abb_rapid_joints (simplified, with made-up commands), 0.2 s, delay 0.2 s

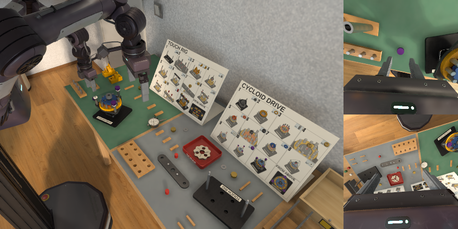R joints -31 146 46 95 -83 45 135, 484 -241 400, 0 0 -100, 0 100 0, 110. L joints 105 62 -126 119 -67 -5 -16, 383 275 93, 0 0 -100, 34 -94 0, 43. Torso joints 782. Base. Camera 297 -854 869, 33 65 -68, 89 -45 0
T_ROB_R: MoveAbsJ [-31.5,146.2,46.2,95.2,-83.1,44.7,135.4], v10, fine, tool0;
T_ROB_R: g_MoveTo 110.0;
T_ROB_L: MoveAbsJ [105.2,62.4,-125.9,119.4,-67.1,-4.7,-16.4], v10, fine, tool0;
T_ROB_L: g_MoveTo 43.5;
Set_torso [782.5];
Set_base [0.0,0.0,0.0];

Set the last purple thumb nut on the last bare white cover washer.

T_ROB_R: MoveAbsJ [-31.3,146.2,46.2,95.2,-83.2,44.8,135.3], v10, fine, tool0;
T_ROB_L: MoveAbsJ [93.7,62.1,-121.2,115.0,-63.6,-10.2,-20.4], v300, fine, tool0;
Set_torso [781.4];
Set_base [-0.2,0.0,0.0];
